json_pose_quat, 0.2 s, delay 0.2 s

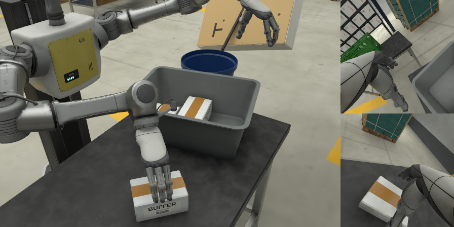R 747 -259 872, 0 0 -100, 75 -66 1, 104, tips 8 -21 127, 25 123 129, 6 123 129, -11 124 125. L 766 298 1097, 0 0 -100, -100 -1 0, 104, tips 9 10 133, 25 -112 135, 7 -113 135, -11 -113 131. Camera 1107 -702 1474, -48 67 -56, 82 57 -3
{"right": {"position": [0.747, -0.259, 0.872], "rotation": [0.002, 0.911, 0.412, 0.001], "gripper": 0.104, "thumb": [0.008, -0.021, 0.127], "index": [0.025, 0.123, 0.129], "middle": [0.006, 0.123, 0.129], "ring": [-0.011, 0.124, 0.125]}, "left": {"position": [0.766, 0.298, 1.097], "rotation": [0.001, 0.709, -0.705, 0.001], "gripper": 0.104, "thumb": [0.009, 0.010, 0.133], "index": [0.025, -0.112, 0.135], "middle": [0.007, -0.113, 0.135], "ring": [-0.011, -0.113, 0.131]}}

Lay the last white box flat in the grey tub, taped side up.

{"right": {"position": [0.747, -0.260, 0.850], "rotation": [0.000, 0.911, 0.413, 0.002], "thumb": [0.007, -0.021, 0.127], "middle": [0.006, 0.124, 0.129]}, "left": {"position": [0.766, 0.298, 1.096]}}
